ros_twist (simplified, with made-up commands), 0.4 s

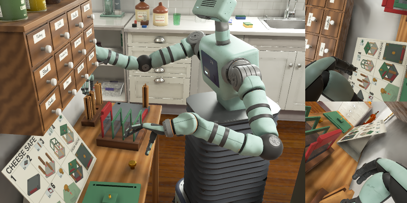R 679 -175 928, -1 1 -100, 47 88 0, 42, tips 13 11 104, 17 66 105, 3 67 105. L 544 351 939, 69 16 -71, -64 58 -50, 81, tips 13 10 103, 18 -89 104, 3 -90 105. Base. Camera 712 1263 1583, -22 -86 -45, -97 24 0

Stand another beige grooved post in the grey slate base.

right_twist: {linear: {x: 0.020, y: 0.001, z: -0.009}, angular: {x: 0.00, y: 0.00, z: 0.00}}
right_gripper: {position: 0.042}
right_thumb: {thumb_x: 0.000, thumb_y: 0.000, thumb_z: 0.000}
right_index: {index_x: 0.000, index_y: 0.000, index_z: 0.000}
right_middle: {middle_x: 0.000, middle_y: 0.000, middle_z: 0.000}
left_twist: {linear: {x: 0.000, y: 0.000, z: 0.000}, angular: {x: 0.00, y: 0.00, z: 0.00}}
left_gripper: {position: 0.081}
left_thumb: {thumb_x: 0.000, thumb_y: 0.000, thumb_z: 0.000}
left_index: {index_x: 0.000, index_y: 0.000, index_z: 0.000}
left_middle: {middle_x: 0.000, middle_y: 0.000, middle_z: 0.000}
cmd_vel: {linear: {x: 0.000, y: 0.000}, angular: {z: 0.000}}
